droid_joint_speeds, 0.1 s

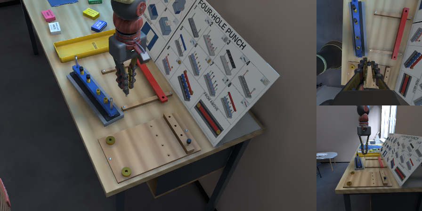R joints -20 37 38 76 -1 29 -75, 600 210 143, 0 0 -100, 99 10 0, 11. Torso joints 404. Camera 264 -408 869, 39 52 -76, 85 -51 9

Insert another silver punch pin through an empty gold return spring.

[-0.39, -0.04, 0.05, 0.08, 0.00, -0.09, 0.39, 0.95, 0.000]
